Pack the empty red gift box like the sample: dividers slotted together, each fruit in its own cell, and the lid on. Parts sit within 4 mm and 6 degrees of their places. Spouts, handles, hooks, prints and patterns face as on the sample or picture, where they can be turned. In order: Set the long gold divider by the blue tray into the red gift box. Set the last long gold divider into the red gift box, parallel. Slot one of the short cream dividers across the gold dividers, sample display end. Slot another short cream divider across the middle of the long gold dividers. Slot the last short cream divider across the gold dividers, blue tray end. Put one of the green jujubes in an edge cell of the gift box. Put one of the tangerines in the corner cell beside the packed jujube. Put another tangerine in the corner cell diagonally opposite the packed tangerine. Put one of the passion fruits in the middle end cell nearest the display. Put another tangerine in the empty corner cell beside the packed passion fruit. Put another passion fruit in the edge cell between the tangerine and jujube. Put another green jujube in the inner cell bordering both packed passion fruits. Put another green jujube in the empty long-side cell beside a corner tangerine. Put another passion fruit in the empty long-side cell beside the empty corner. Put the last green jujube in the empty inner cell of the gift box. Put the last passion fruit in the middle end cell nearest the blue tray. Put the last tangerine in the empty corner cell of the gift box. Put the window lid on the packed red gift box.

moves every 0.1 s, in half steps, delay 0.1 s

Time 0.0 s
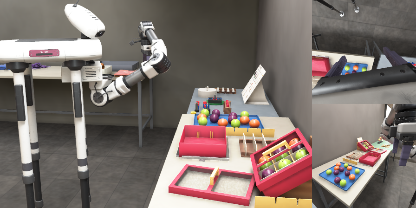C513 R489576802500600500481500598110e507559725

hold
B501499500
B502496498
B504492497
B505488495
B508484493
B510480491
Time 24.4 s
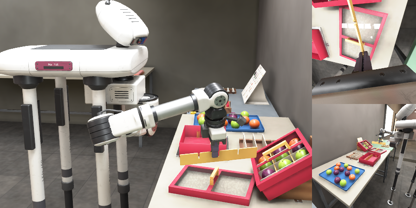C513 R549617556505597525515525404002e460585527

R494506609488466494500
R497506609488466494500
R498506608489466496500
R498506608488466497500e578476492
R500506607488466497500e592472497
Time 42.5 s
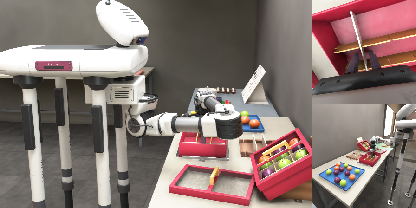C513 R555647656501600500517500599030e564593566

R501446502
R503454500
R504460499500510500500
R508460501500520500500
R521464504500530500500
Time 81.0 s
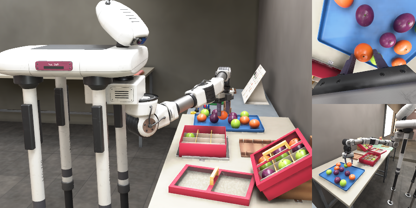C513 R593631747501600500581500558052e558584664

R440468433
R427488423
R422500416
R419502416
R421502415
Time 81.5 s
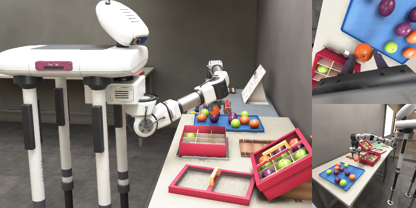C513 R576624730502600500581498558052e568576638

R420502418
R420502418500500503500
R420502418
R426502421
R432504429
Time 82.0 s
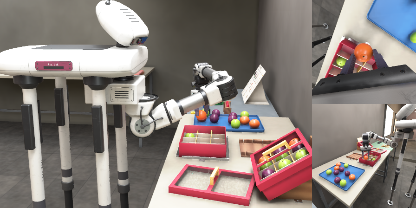C513 R556625710502600501581498558052e571572619

R448522447
R467542465
R484558482
R494564492
R497552500
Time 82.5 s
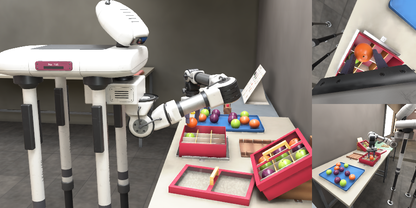C513 R547633700501600501581498558052e572575613

R498536501
R500518500
hold
R500500500
hold
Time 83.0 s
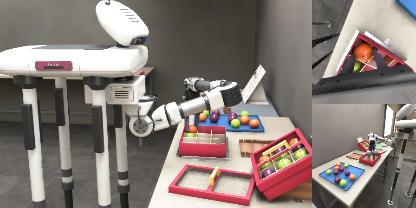C513 R546640700501600500581499558052e573577614

hold
R498504501
R498508504
R498510504
R501508502500502500504
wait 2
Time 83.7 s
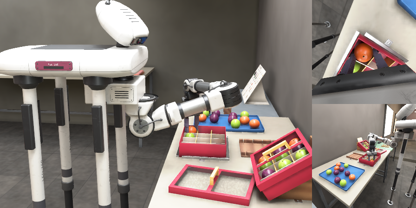C513 R546642700501600501582499558052e573578614

hold
hold
hold
hold
hold
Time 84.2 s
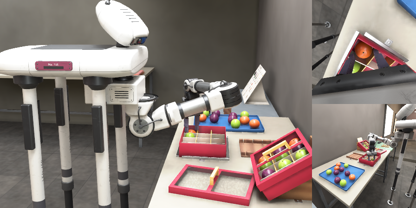C513 R546642700501600500582499558056e573578614

hold
R500490500
R500476500
R500456500
R498442501
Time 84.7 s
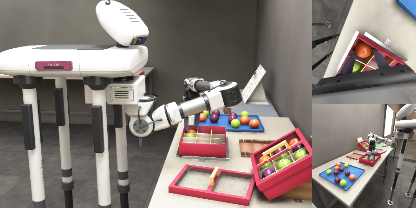C513 R546639700501600500582499558056e573576614

R500446500
R500462500
R500482500
hold
hold
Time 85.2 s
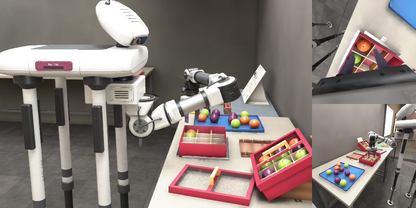C513 R546629700501600501582499558056e571572614

hold
B500501500
B499503500
B498507500
B497512500
B496517500
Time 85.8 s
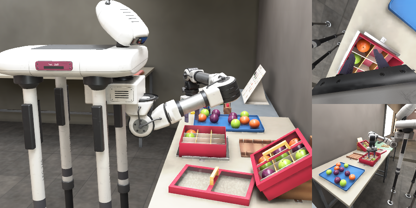C513 R546629702501600501582499558056e571572616

B496520500
B495524500
B494527500
B493531500
B492534500
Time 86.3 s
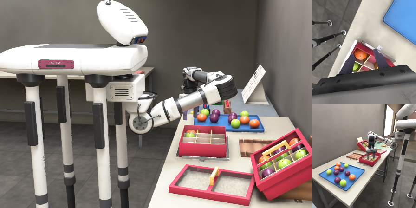C513 R545629714501600501582499558056e570572629

B491537500
B491539500
B490541500
B490543500
B490545500
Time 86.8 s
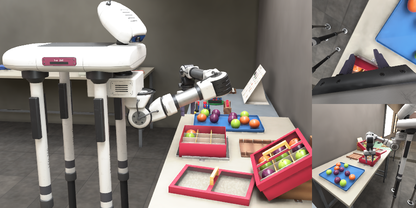C513 R543629734501600501582499558056e568572650

B490546500
B489547499
B489547499
B489547500
B489547500
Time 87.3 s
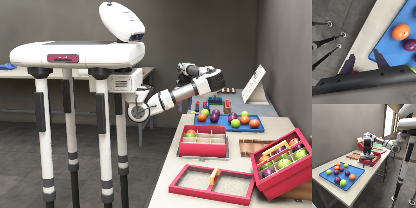C513 R541629758501600500582499557056e566572674

B489547500
B489545500
B490544500
B491542500
B491540500
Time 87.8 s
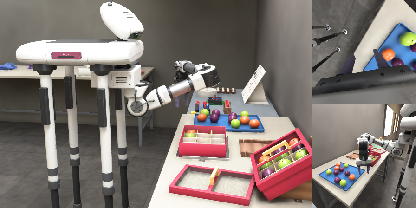C513 R539629782501600500582499558056e564572698

B491537500
B492535500
B493532500
B493528500
B494525500
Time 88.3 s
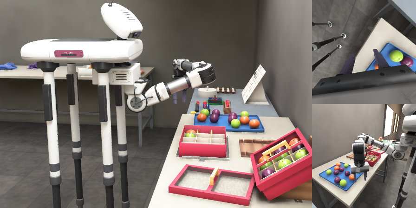C513 R538629801501600500582499558056e563572715

B495521500
B496517500
B497513500
B498509500
B499505500
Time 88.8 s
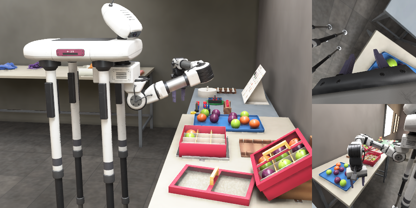C513 R537629810501600500582499558056e562572724

hold
hold
hold
hold
hold
R512500493500500500509
